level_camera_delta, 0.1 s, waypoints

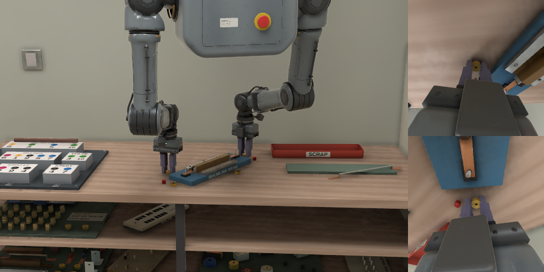R 155 693 2245, 0 100 0, -82 0 57, 21. L -133 693 2048, 0 100 0, 93 0 -36, 21. Base. Camera 713, 0 27 96, 100 1 0

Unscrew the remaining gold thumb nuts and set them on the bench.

R500503500500499500510 L500504500500499500510 B500500500
